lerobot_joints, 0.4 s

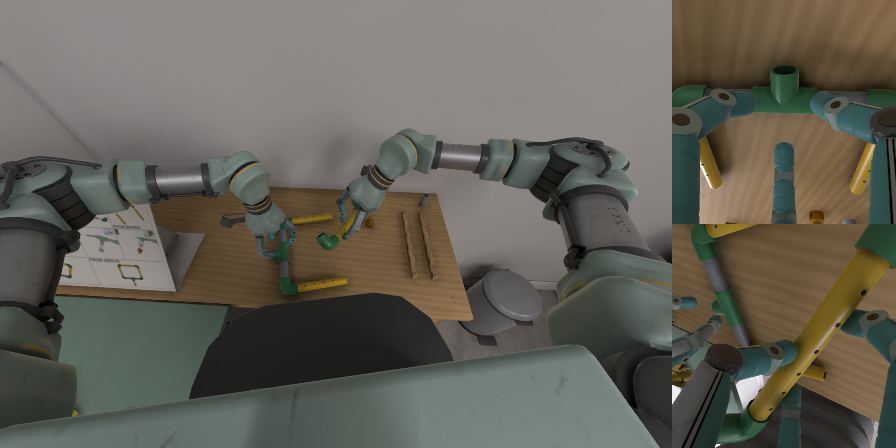R joints 82 41 -94 104 -99 66 -11, 479 -75 114, -3 52 -86, -63 -67 -38, 56, tips 0 3 140, 42 31 147, -41 33 146. L joints 86 32 -101 107 -121 90 82, 453 115 69, -5 -5 -100, 83 55 -7, 48, tips 0 32 147, 28 -16 147, -28 -16 147. Torso joints 375. Base. Head -7 53. Camera 101 -9 601, 60 -7 -80, -12 -99 0
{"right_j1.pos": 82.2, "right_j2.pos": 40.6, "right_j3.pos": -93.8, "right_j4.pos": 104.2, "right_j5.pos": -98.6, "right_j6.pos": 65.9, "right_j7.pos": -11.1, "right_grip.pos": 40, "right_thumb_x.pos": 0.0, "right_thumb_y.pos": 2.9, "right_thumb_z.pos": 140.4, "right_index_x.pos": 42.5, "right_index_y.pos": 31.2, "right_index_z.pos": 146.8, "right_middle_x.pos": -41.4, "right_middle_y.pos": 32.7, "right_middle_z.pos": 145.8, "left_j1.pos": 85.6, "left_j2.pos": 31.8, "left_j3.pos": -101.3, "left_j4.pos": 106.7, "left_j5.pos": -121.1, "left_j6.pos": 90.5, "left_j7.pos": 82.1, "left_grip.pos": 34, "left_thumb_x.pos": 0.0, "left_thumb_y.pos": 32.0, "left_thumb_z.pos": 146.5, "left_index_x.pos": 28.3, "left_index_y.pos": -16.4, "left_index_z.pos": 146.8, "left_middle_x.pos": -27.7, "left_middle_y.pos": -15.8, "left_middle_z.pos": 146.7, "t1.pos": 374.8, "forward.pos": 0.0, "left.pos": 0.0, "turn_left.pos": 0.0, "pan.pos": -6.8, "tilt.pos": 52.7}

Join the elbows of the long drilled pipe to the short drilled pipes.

{"right_j1.pos": 89.7, "right_j2.pos": 33.6, "right_j3.pos": -103.8, "right_j4.pos": 106.0, "right_j5.pos": -109.9, "right_j6.pos": 73.4, "right_j7.pos": -13.5, "right_grip.pos": 29, "right_thumb_x.pos": 0.0, "right_thumb_y.pos": 26.1, "right_thumb_z.pos": 119.9, "right_index_x.pos": 36.3, "right_index_y.pos": 7.6, "right_index_z.pos": 144.2, "right_middle_x.pos": -35.7, "right_middle_y.pos": 9.7, "right_middle_z.pos": 143.4, "left_j1.pos": 85.7, "left_j2.pos": 31.8, "left_j3.pos": -101.2, "left_j4.pos": 106.8, "left_j5.pos": -121.0, "left_j6.pos": 90.5, "left_j7.pos": 82.1, "left_grip.pos": 34, "left_thumb_x.pos": 0.0, "left_thumb_y.pos": 32.3, "left_thumb_z.pos": 146.6, "left_index_x.pos": 28.9, "left_index_y.pos": -16.6, "left_index_z.pos": 147.1, "left_middle_x.pos": -28.1, "left_middle_y.pos": -16.4, "left_middle_z.pos": 146.7, "t1.pos": 374.3, "forward.pos": 0.0, "left.pos": 0.0, "turn_left.pos": 0.0, "pan.pos": -6.9, "tilt.pos": 52.7}
